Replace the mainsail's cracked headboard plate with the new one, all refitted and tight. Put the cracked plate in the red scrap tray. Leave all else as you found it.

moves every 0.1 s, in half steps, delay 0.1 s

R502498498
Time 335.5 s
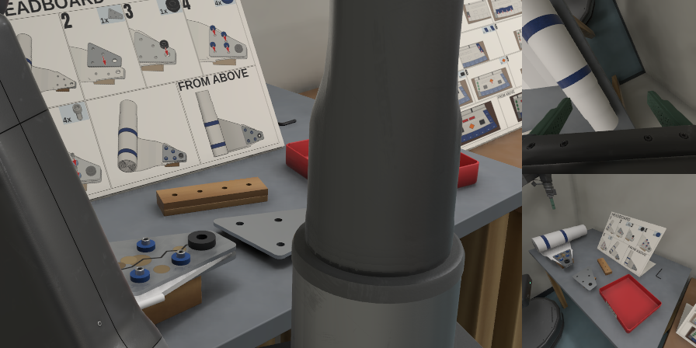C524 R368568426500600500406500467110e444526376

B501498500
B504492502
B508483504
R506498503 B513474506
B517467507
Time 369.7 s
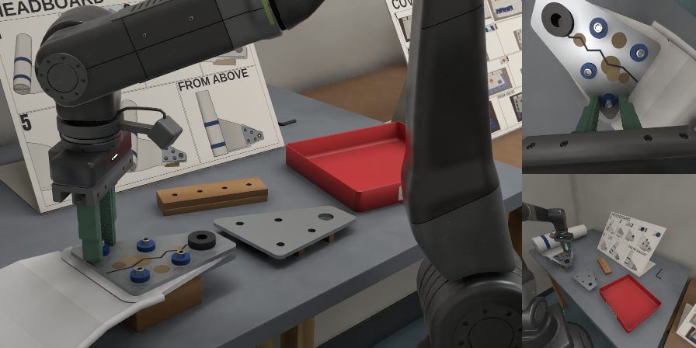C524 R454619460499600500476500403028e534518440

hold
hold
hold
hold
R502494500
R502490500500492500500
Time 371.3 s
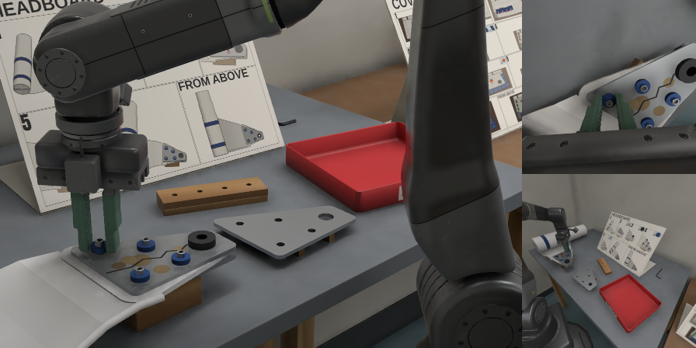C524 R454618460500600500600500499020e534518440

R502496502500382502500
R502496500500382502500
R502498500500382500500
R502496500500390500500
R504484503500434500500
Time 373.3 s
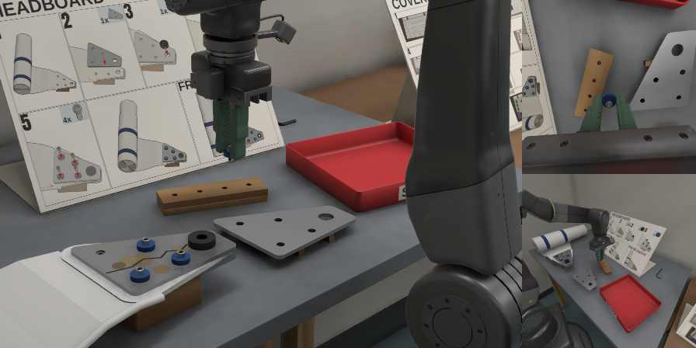C524 R491613518500600499559500420020e543517450

R530532545502550500500
R512536516500518500500
R502524500
hold
hold
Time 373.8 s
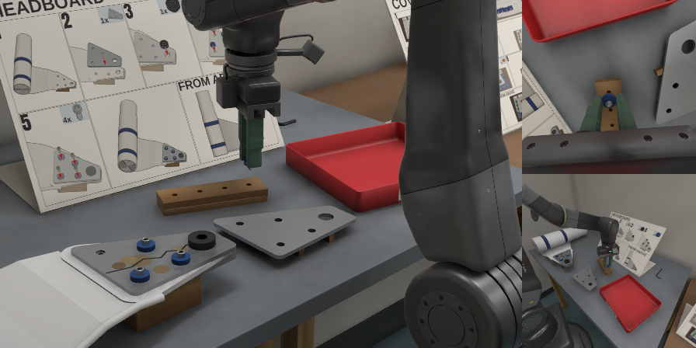C524 R496620526500600499532500405020e540518457

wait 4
R500500498
hold
hold
hold
R500514500
R498528500
R498530500
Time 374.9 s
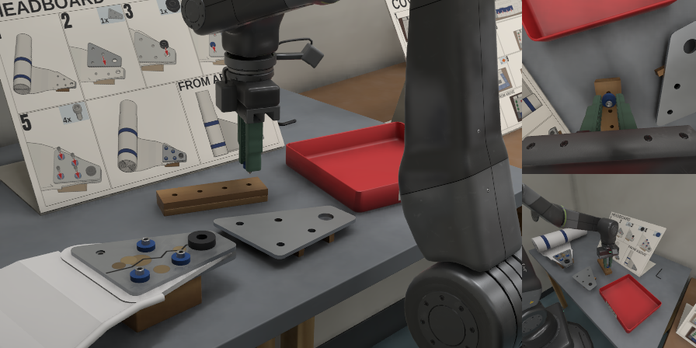C524 R496622525500600499532500405020e539518457

R500522500
R502516500
R502514498
hold
hold
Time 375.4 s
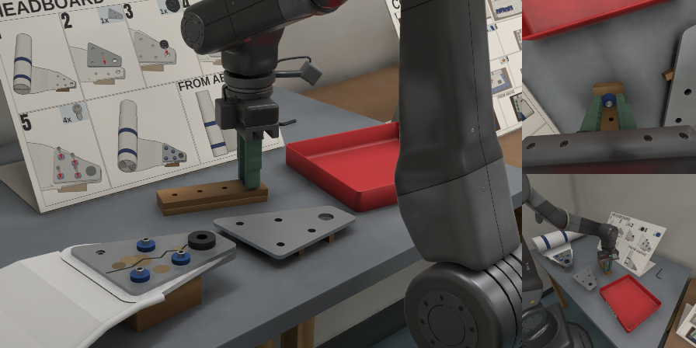C524 R495628526500600499532500405020e537519460

hold
R500500500500500500510
hold
hold
R502498498
R502486498
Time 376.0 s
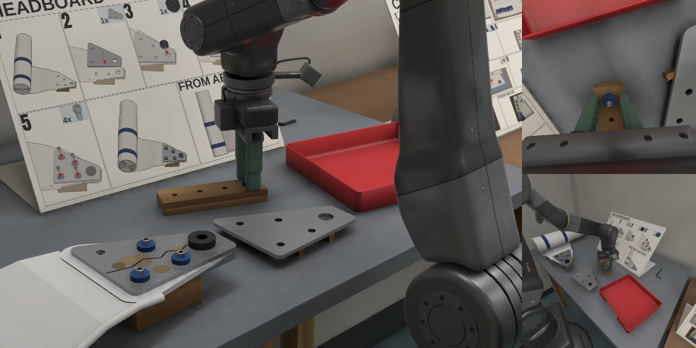C524 R495628526500600500532500405030e537519460

R502462498
R496440487502514500500
R489426466500538500500
R480436441500564500500
R471460421500588500500
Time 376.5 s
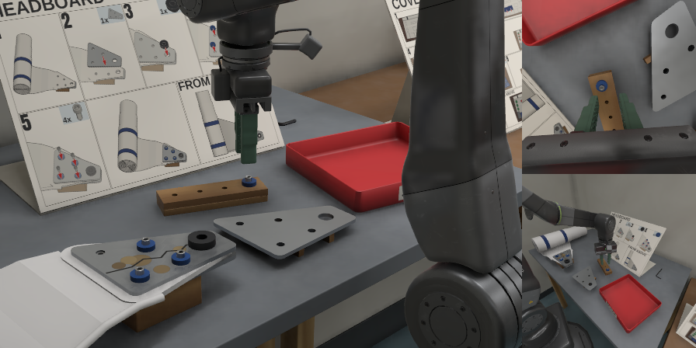C524 R494615521500600500513500401030e542517454

R467480408500602500500
R465490406498606500500
R467494406498604502500
R467496408498604502500
R467496408498604502500
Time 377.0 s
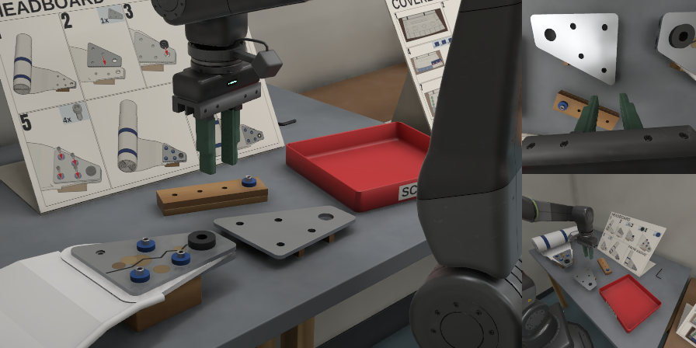C524 R485610496500600501428500431030e550516443

R467496408498604500500
R467494408498604500500
R465496408498602502500
R467496408500602502500
R467496408498604502500
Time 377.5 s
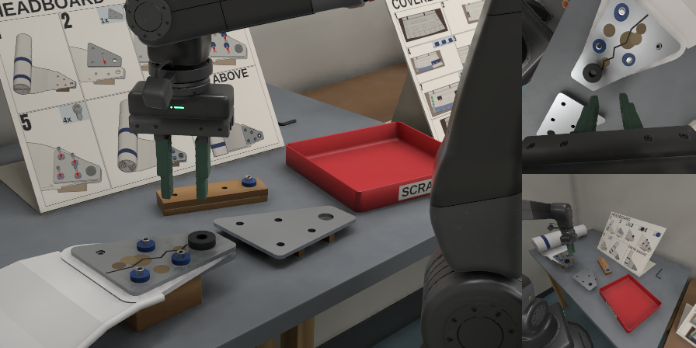C524 R476609471500600501402500521030e556515440

R467496408498604502500
R466500410498602500500
R470504417498594500500
R478518442498564502500
R488528470498534502500
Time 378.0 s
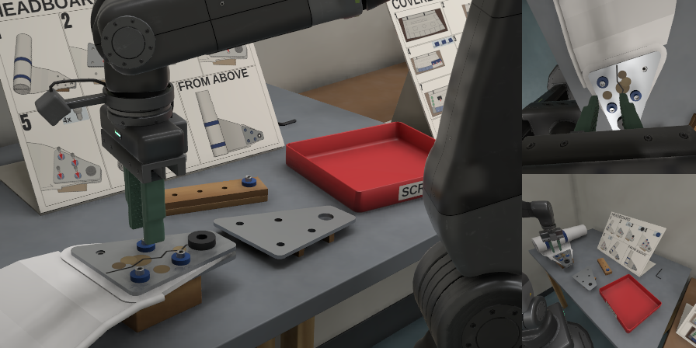C524 R468609448500600501456500590030e554515439

R495520489498514500500
hold
hold
R502500502
hold
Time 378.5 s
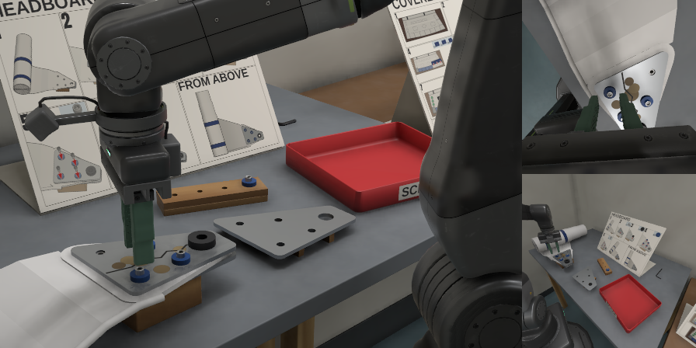C524 R467612446500600500465500594030e551515439

hold
hold
R502502502
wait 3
R500512500500502500488
R500524500
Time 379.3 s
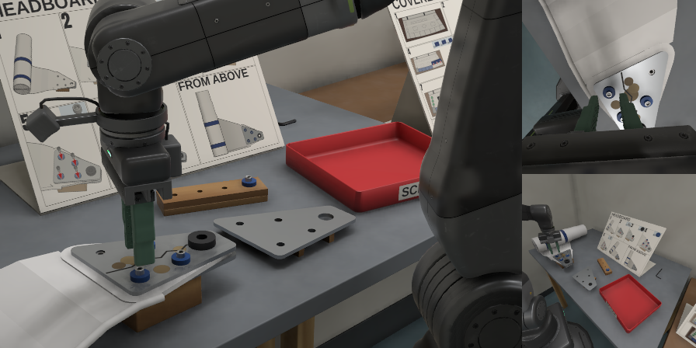C524 R467613446500600500465500594030e551515439

R500526500
R500520502502500502500
hold
R502502500500500500500
hold
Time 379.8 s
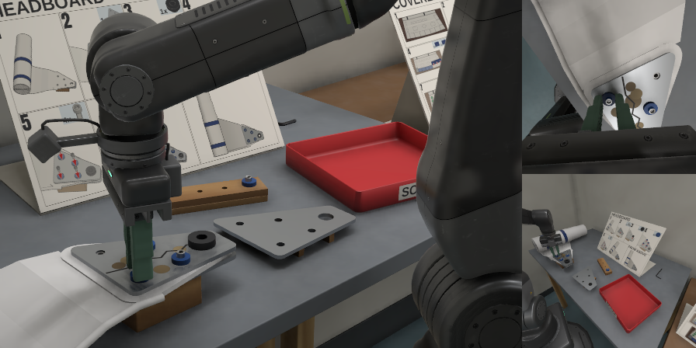C524 R467618446500600501466499594018e548516439

hold
hold
hold
R502500500500500500482
hold
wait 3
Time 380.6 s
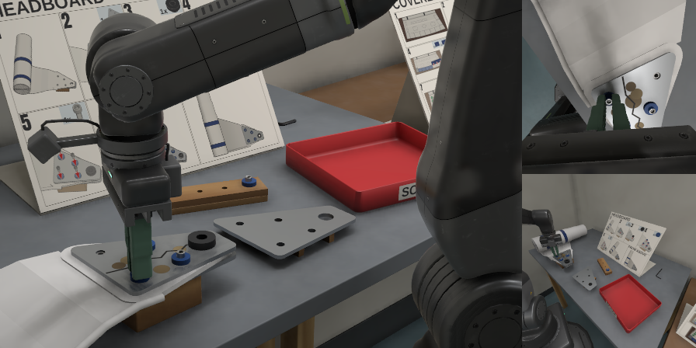C524 R467618446500600500466500594008e548516439

hold
R502498500500474500500
R500498500500426500500
R500498500500392500500
R500498500500382500500
R502498500500382500500
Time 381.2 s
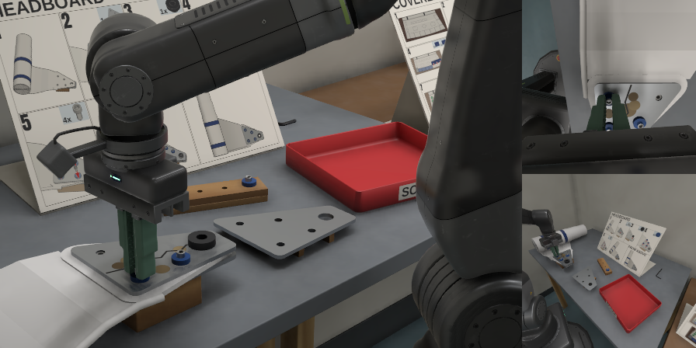C524 R467618446500600501420500559008e548516439

R502498500500382500500
R502498500498380500500
R502498500498380500500
R502498500500382500500
R502498500500382500500
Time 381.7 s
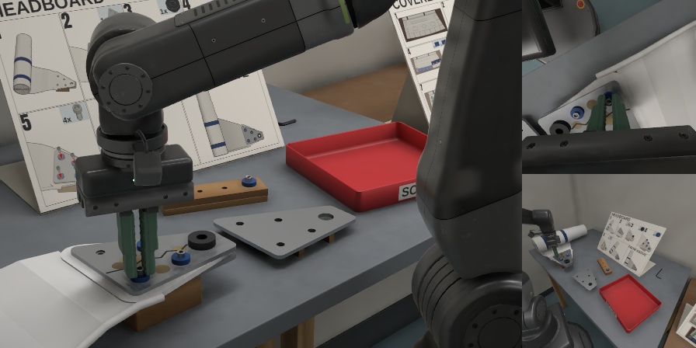C524 R467618446500600500411499454008e548516439

R502498500500382500500
R502498500500382500500
R502498500500380500500
R502498500500380500500
R502498500500382500500
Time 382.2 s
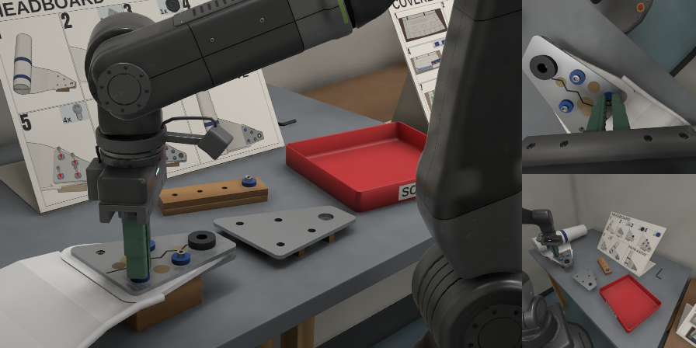C524 R467618446500600499503499400008e548516439

R502498500500382500500
R502498500500382500500
R502498500500382500500
R502498500500380502500
R502498502500380502500
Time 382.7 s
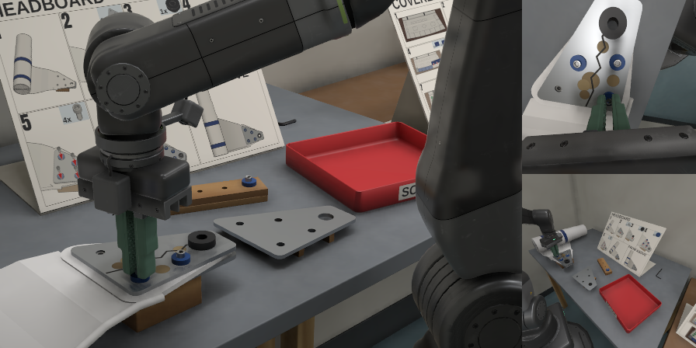C524 R467618446501600500591499458008e548516439

R502498502500382500500
R502498502502382500500
R502498502502382500500
R502498502500382500500
R502498502500380500500
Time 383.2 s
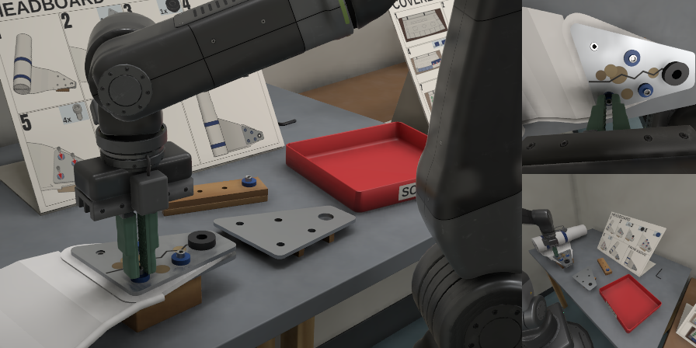C524 R467618446500600500578500563008e548516439

R502498500500380500500
R502498500500408500500
R502498500500456500500
hold
hold
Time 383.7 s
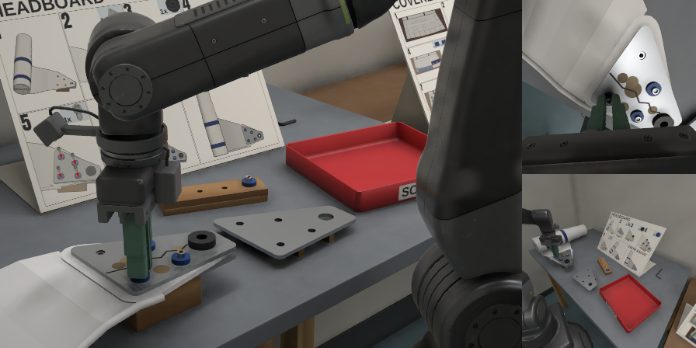C524 R467618446500600500513500599008e548516439

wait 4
R502496500
hold
hold
R502496500500500500510
hold
hold
hold
R502500500500526500500
R502500500500574500500
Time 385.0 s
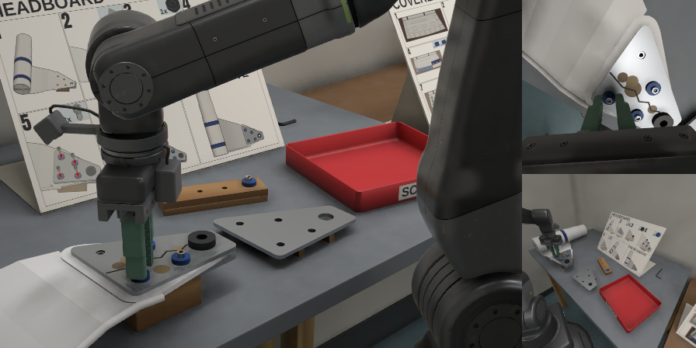C524 R467617446500600500513500599018e548516439

R502500500500606500500
R500500500500616500500
R500500502500618500500
R502500502500620500500
R502500500500620500500
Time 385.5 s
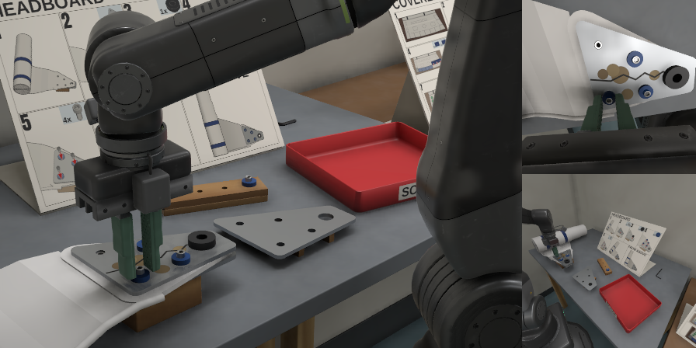C524 R467617446500600500586500550018e548516439

R502500500500618500500
R502498500500618500500
R502498500500618500500
R500500500500618500500
R500500502500620500500
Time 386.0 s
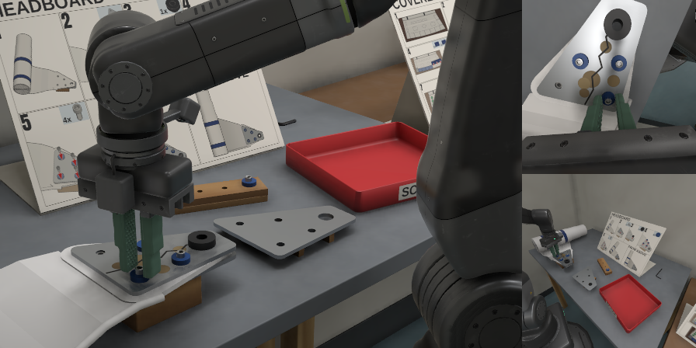C524 R467617446500600500583500444018e548516439

R502500502500620500500
R502498500500618500500
R502498500500618500500
R500500500500618502500
R500500500500618502500
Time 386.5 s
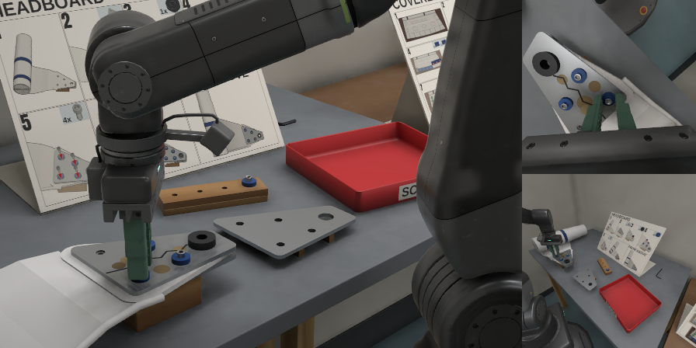C524 R467617446500600500487500401018e548516439

R502500500498620500500
R502498502498620500500
R500500502500618500500
R500500500500618500500
R502500500500618500500
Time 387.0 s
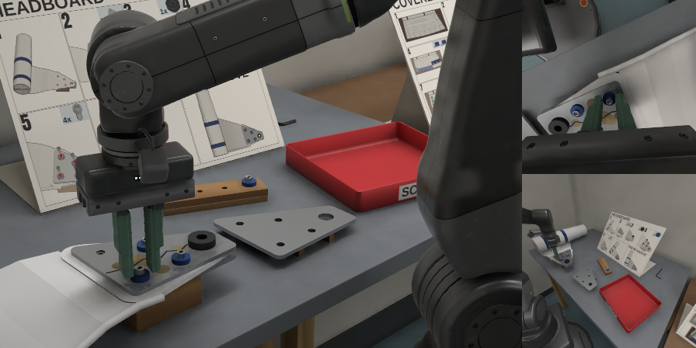C524 R467617446500600500405500469018e548516439

R502498500500618500500
R502498500500620500500
R502500502500620500500
R502500502500618500500
R500500500500592502500
